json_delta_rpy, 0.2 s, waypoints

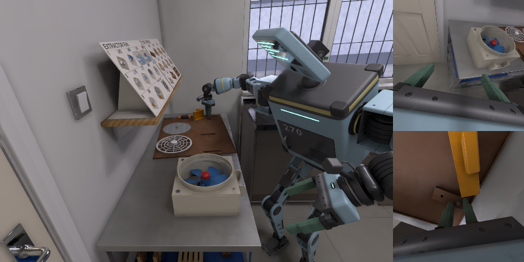R 82 -813 34, 0 0 -100, 14 -99 0, 23. L 550 259 219, 47 -61 -64, -79 -61 1, 110. Base. Camera 910 456 606, -44 -79 -43, -86 51 -6

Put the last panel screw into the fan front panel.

{"right": {"position": {"x": 0.0, "y": 0.0, "z": -0.1}, "grip": 0.02}, "left": {"position": {"x": -0.1, "y": 0.2, "z": 0.1}, "rotation": {"roll": -0.1, "pitch": 0.0, "yaw": 0.0}}, "base": {"forward": 0.1, "left": 0.2, "turn_left": 0.0}}
